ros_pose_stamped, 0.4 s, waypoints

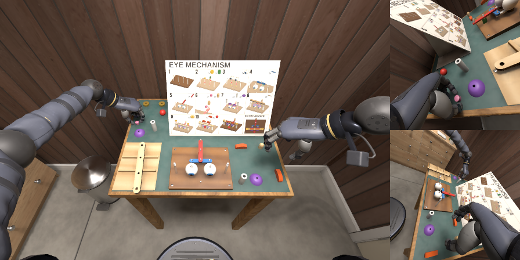R 388 -249 1034, 0 0 -100, 50 87 0, 51, tips 15 14 124, 23 79 125, 7 80 125, -10 40 66, -21 40 59. L 638 262 875, 0 0 -100, -33 94 0, 12, tips 15 -28 124, 15 -66 125, 6 -43 74, -10 -40 66, -21 -39 60. Base. Head 0 52. Camera 126 0 1472, 61 0 -79, 0 -100 0
right_pose: {position: {x: 0.3884, y: -0.2488, z: 1.0336}, orientation: {x: -0.259, y: -0.966, z: -0.002, w: 0.002}}
right_gripper: {position: 0.0505}
right_thumb: {thumb_x: 0.0149, thumb_y: 0.0139, thumb_z: 0.1242}
right_index: {index_x: 0.0232, index_y: 0.0792, index_z: 0.1254}
right_middle: {middle_x: 0.0066, middle_y: 0.0795, middle_z: 0.1251}
right_ring: {ring_x: -0.0096, ring_y: 0.0400, ring_z: 0.0659}
right_little: {little_x: -0.0209, little_y: 0.0395, little_z: 0.0594}
left_pose: {position: {x: 0.6381, y: 0.2623, z: 0.8753}, orientation: {x: -0.168, y: 0.986, z: 0.001, w: 0.000}}
left_gripper: {position: 0.0119}
left_thumb: {thumb_x: 0.0149, thumb_y: -0.0277, thumb_z: 0.1244}
left_index: {index_x: 0.0153, index_y: -0.0658, index_z: 0.1255}
left_middle: {middle_x: 0.0063, middle_y: -0.0435, middle_z: 0.0741}
left_ring: {ring_x: -0.0098, ring_y: -0.0403, ring_z: 0.0658}
left_little: {little_x: -0.0214, little_y: -0.0390, little_z: 0.0599}
base: {forward: 0.0000, left: 0.0000, turn_left: 0.000}
head: {pan: 0.001, tilt: 0.909}

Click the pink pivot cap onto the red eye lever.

right_pose: {position: {x: 0.3880, y: -0.2489, z: 1.0337}, orientation: {x: -0.259, y: -0.966, z: -0.002, w: 0.002}}
right_gripper: {position: 0.0509}
right_thumb: {thumb_x: 0.0157, thumb_y: 0.0142, thumb_z: 0.1243}
right_index: {index_x: 0.0232, index_y: 0.0794, index_z: 0.1254}
right_ring: {ring_x: -0.0096, ring_y: 0.0399, ring_z: 0.0660}
right_little: {little_x: -0.0215, little_y: 0.0398, little_z: 0.0594}
left_pose: {position: {x: 0.6382, y: 0.2620, z: 0.8743}, orientation: {x: -0.166, y: 0.986, z: 0.003, w: -0.002}}
left_gripper: {position: 0.0041}
left_thumb: {thumb_x: 0.0149, thumb_y: -0.0337, thumb_z: 0.1244}
left_index: {index_x: 0.0153, index_y: -0.0606, index_z: 0.1254}
left_middle: {middle_x: 0.0063, middle_y: -0.0435, middle_z: 0.0742}
left_little: {little_x: -0.0212, little_y: -0.0390, little_z: 0.0600}
head: {pan: 0.000, tilt: 0.907}
